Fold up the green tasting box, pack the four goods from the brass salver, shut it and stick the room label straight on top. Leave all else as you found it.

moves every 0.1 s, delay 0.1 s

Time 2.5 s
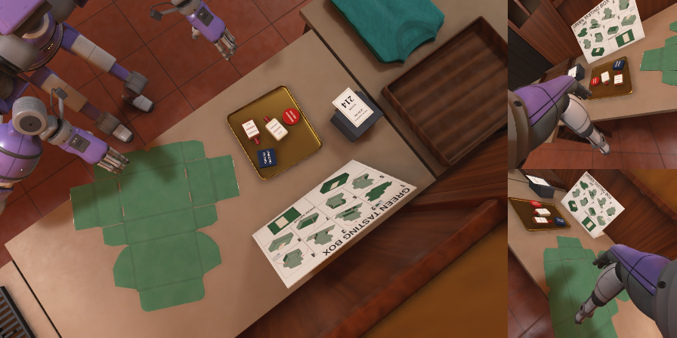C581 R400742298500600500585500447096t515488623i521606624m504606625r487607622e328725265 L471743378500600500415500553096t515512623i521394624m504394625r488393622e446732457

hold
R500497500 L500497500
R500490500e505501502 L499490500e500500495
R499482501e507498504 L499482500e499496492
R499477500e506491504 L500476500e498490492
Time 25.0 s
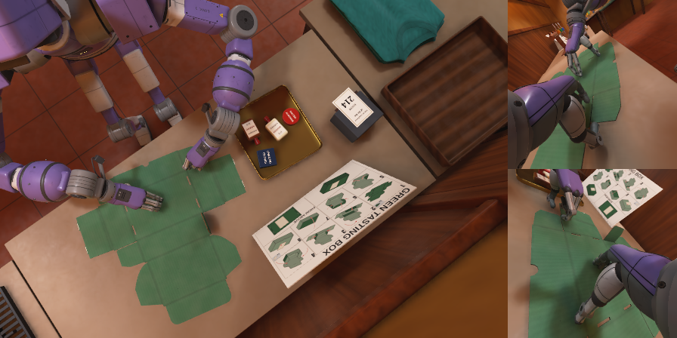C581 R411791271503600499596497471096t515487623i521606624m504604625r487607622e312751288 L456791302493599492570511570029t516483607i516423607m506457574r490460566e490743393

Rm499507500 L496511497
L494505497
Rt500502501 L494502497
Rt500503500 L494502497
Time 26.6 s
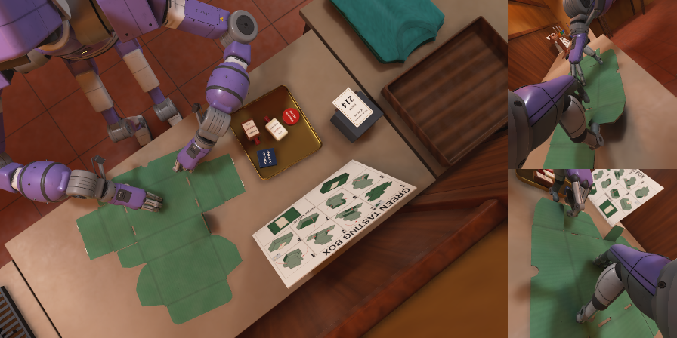C581 R410791271502600498596497471096t514489622i521606624m503610625r487607622e313750288 L450783299493599493571510570030t516484607i516423607m506457574r490460566e490743388

Rt504503501m501498501 L507504502499500502500
Rm501497501 L517506507497500503500
L519511507496499504500t500501500
Rm500496501 L514518505495499505500t499502501
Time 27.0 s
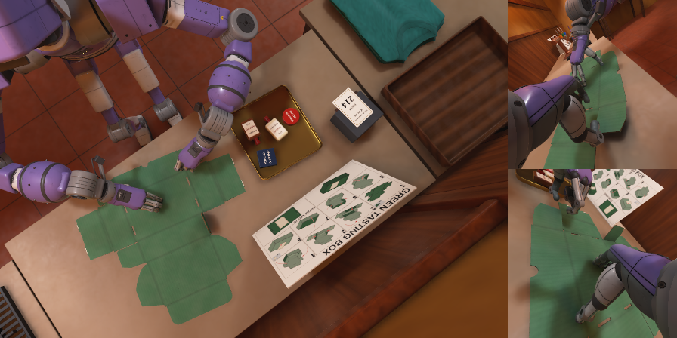C581 R410791271502600499596497471096t514488622i521606624m504610625r487607622e313750288 L453783300491599491571513570026t517481606i516423607m506457574r490460566e491742391

Rt504503501 L506523502495500505500t499503501
Rm500495502 L503524501495500504500
Rm500494502 L501515500497500503500t499501500
hold
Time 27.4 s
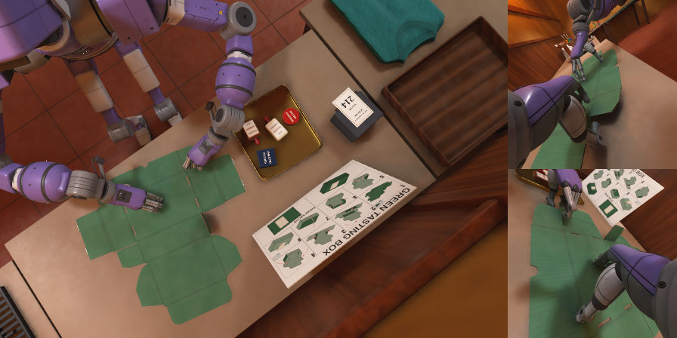C581 R411791271502600499596498471096t515488622i521606624m504609624r487607622e313750288 L456792301484597484569523569029t517483607i516423607m506457574r490460566e489744396

Rm501494502
Rm501493502
Rt504504501
Rm500492502
hold
Rm500491502
hold
Rt504503501m501490503
hold
Rm501489503 L500501499
L493501496
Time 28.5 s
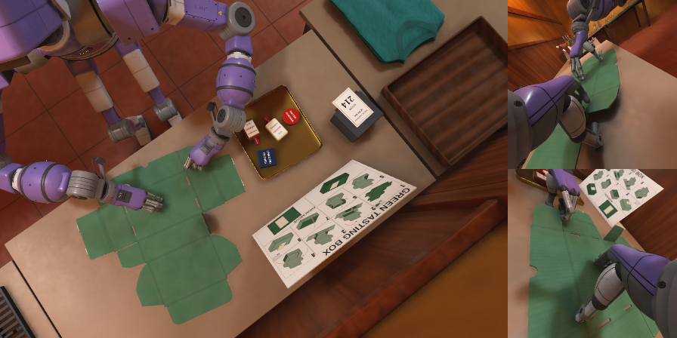C581 R411791270503600498596497471096t516488622i521606624m504608625r487607622e313750288 L456793301483597483569524568029t516483607i516423607m506457574r490460566e488745397

L484500493500499500500
Rm500489502 L480493492
L480485491500499500500
L479478490
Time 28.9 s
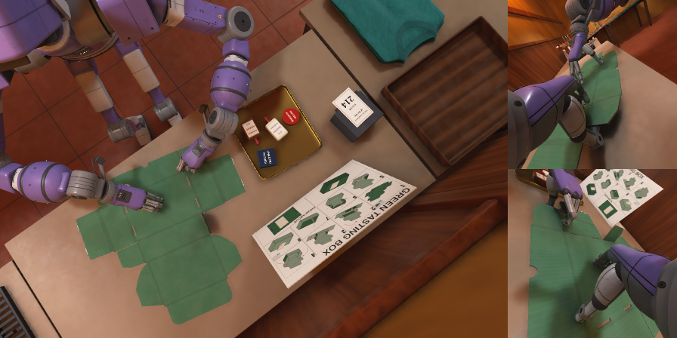C581 R411791271503600498596497471096t516488623i521606624m504608625r487607622e313750288 L450791299483597483568524569029t516483607i516423607m506457574r490460566e487747395

Rm501488502 L477476490
L474480488
L471488487
R497510502t502504501 L469497486
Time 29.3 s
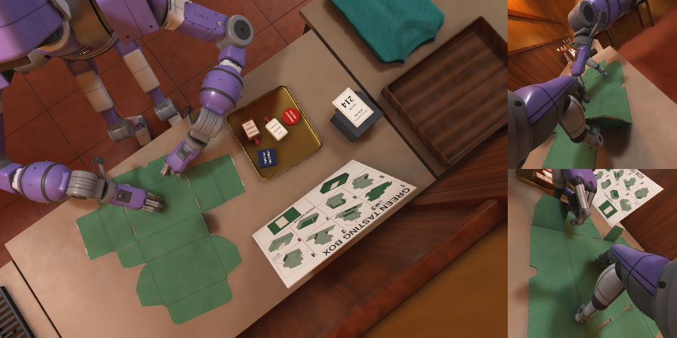C581 R411791270503600498596497471096t516488623i521606624m504608625r487607622e313750288 L439782294483597482568524569029t516484607i516423607m506457574r490460566e487748389

Rm501487502 L469506486t501500500
L473514487
L479519490
L486520494
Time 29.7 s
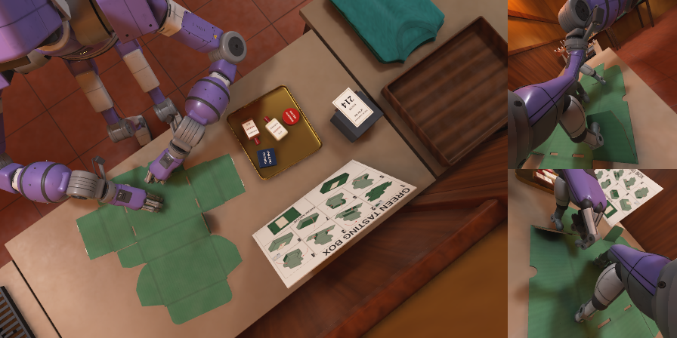C581 R411791270503600498596497471096t516488623i521606624m504608625r487607622e313750288 L427786289483597483568524569029t516484607i516423607m506457574r490460566e481755380

Rt502503500 L490519496
L495513497
hold
hold
